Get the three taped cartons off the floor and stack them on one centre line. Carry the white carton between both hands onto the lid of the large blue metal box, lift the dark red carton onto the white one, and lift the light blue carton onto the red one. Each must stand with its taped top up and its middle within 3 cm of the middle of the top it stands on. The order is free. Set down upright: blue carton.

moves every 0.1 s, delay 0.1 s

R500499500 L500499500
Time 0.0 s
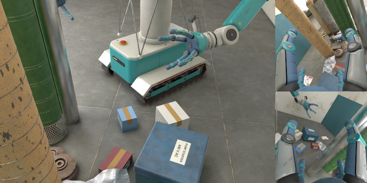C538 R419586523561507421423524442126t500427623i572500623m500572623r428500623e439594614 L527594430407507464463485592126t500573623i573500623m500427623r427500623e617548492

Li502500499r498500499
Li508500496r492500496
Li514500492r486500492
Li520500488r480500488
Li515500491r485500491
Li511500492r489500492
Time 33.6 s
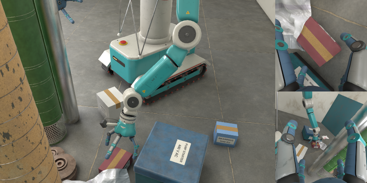C538 R419591523561507421423524442126t500427623i572500623m500572623r428500623e431594622 L483687402478591466413497549110t500562623i596500608m500438623r408500612e541588445

hold
Lt500496500m500505500
L500500499t500495500
L499503499m500505500
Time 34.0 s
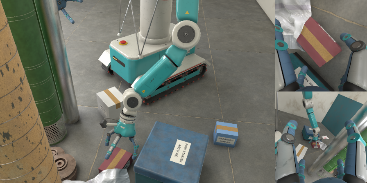C538 R419591523561507421423524442126t500427623i572500623m500572623r428500623e431594622 L483687402478591465413498549106t500560623i596500608m500440623r408500612e540588445

L498504499500499500500t500497500m500504500
L499503499
L499503499t500498500
L498504499i499500501m500506501
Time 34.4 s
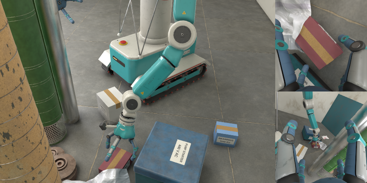C538 R419591523561507421423524442126t500427623i572500623m500572623r428500623e431594622 L482689401479591465412498548098t500556623i596500608m500445623r408500612e537589446

L498504499t500493501i496500503m500514500r498500498
L499504498t500498500i499500500m500504500r496500496
L499504499t500501500i501500499m500496500
L499504499501499500500m500491500
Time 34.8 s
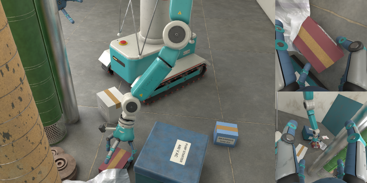C538 R419591523561507421423524442126t500427623i572500623m500572623r428500623e431594622 L481692400479591465412498548086t500552623i594500610m500453623r408500612e533589447

L499503499t500502500i501500499m500494500
L499503499i501500500
hold
hold
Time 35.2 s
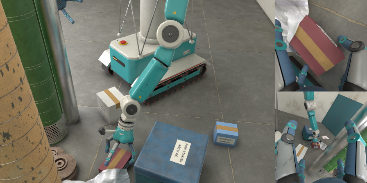C538 R419591523561507421423524442126t500427623i572500623m500572623r428500623e431594622 L481694400479592466412497547096t500555623i597500608m500446623r408500612e527589448

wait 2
Lt500498500
Lt500490500m500509500
Lt500487500m500511500
Lt500490500m500511500
Lt500495500m500511500
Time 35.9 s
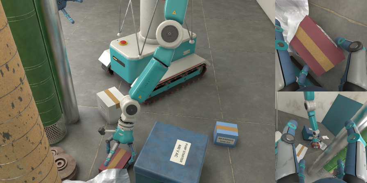C538 R419591523561507421423524442126t500427623i572500623m500572623r428500623e431594622 L481694400479592466412498547082t500547623i597500608m500451623r408500612e527589448

Lt500508500m500501500
Lt500502500i498500502m500509499r497500498
Lt500494499i495500504m500517497r500500499
Lt500488499i495500504m500522496r503500502
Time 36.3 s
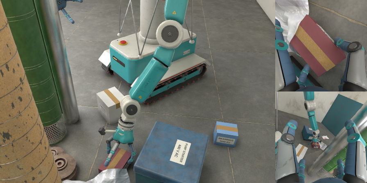C538 R419591523561507421423524442126t500427623i572500623m500572623r428500623e431594622 L481694400479592466412498547080t500548624i597500608m500454623r407500612e527589448

Li495500504m500518497r505500504
Lt500483497i495500504m500522495r505500504
Li495500504m500522495r506500504
Li494500504r506500504
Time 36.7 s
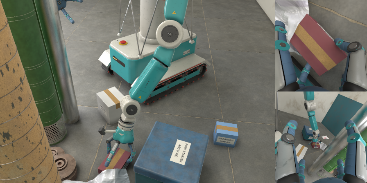C538 R419591523561507421423524442126t500427623i572500623m500572623r428500623e431594622 L481694400479592466412497547074t500546623i590500614m500459623r411500615e527589448

Li494500504r506500504
Li494500504r506500503
Li494500503r505500503
hold
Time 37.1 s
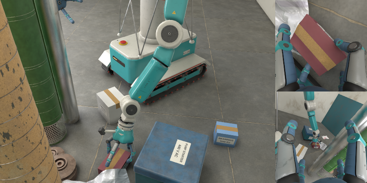C538 R419591523561507421423524442126t500427623i572500623m500572623r428500623e431594622 L481694400479592466412498547073t500545623i584500618m500459623r418500619e527589448

Li497500502r504500502
Li496500502r502500501
hold
Li498500501r502500501
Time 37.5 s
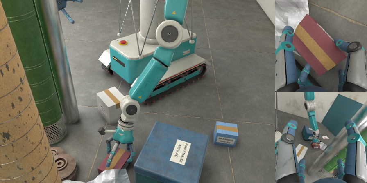C538 R419591523561507421423524442126t500427623i572500623m500572623r428500623e431594622 L481694400479592466412498547073t500545623i577500621m500459623r423500621e527589448

Li498500501
hold
L501498502
L505498509
L509498518500501500500
L512498527
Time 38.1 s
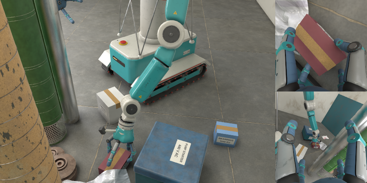C538 R419591523561507421423524442126t500427623i572500623m500572623r428500623e431594622 L482694402479592466412498547073t500545623i576500622m500459623r424500622e530589449

L513498532500502501500
L515498534500502501500e535510521
L516498534500502500500e532511528
L516498534500502500500
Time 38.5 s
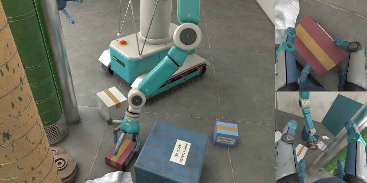C538 R419591523562507421423524442126t500427623i572500623m500572623r428500623e431594622 L487694415478591466413497550073t500545623i576500622m500459623r424500622e545593454

L517498534500502501500e528506527
L519498535500503501500e527505529
L521499536500503500500
L522499536500504500500
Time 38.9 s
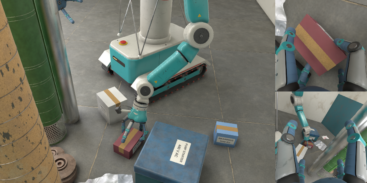C538 R419590523562507421423524442126t500427623i572500623m500572623r428500623e431594622 L495694430477591467415497553073t500545623i576500622m500459623r424500622e557596467

L524498537500504500500
L527498537500504500500
L529499534500504501500
L533499530
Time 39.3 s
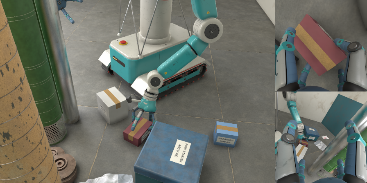C538 R419591523562507421423524442126t500427623i572500623m500572623r428500623e431594622 L506694446475591468418498558073t500545623i576500622m500459623r424500622e569595478

L537499525500500500500
L541499520500498500500
L544499514500497500500
L545499510500496500500e520487525
